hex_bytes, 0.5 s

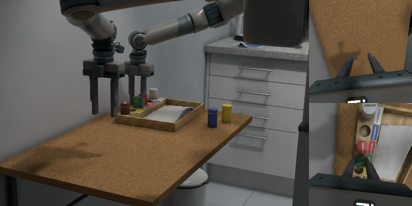R -63 548 2070, 0 100 0, 91 0 -42, 37. L -155 459 1608, 0 100 0, 91 0 -42, 58. Base. Camera 1365, 0 26 97, 100 -1 0

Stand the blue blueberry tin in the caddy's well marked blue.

8058017948008008008C08008008008008008008C3800800800
